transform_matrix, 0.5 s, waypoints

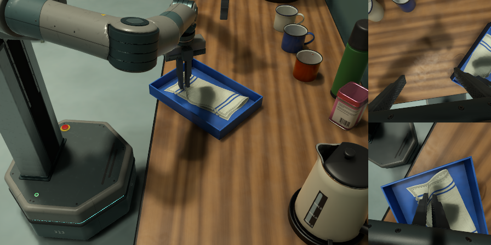R 546 -96 829, 0 0 -100, 91 40 0, 11. L 665 128 996, 0 0 -100, 0 -100 0, 128. Camera 633 -1077 1624, -6 71 -70, 100 8 0
right matrix: -0.405 0.914 0.002 0.546 0.914 0.405 0.003 -0.096 0.002 0.003 -1.000 0.829; gripper: 0.011
left matrix: 1.000 0.002 -0.002 0.665 0.002 -1.000 0.001 0.128 -0.002 -0.001 -1.000 0.996; gripper: 0.128

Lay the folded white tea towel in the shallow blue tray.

right matrix: -0.405 0.914 0.000 0.546 0.914 0.405 0.003 -0.096 0.002 0.001 -1.000 0.829; gripper: 0.009
left matrix: 1.000 0.002 -0.002 0.665 0.002 -1.000 0.000 0.128 -0.002 0.000 -1.000 0.996
